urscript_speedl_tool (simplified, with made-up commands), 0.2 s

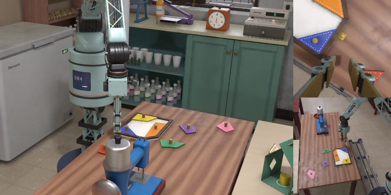R -102 770 1629, 1 100 2, 8 2 -100, 36. Camera 851, 1 36 93, 100 -4 0

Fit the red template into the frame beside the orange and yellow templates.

speedl(in_tool([-0.110, 0.195, 0.009, -0.02, -0.03, -0.12]), a=5)
rq_move(202)
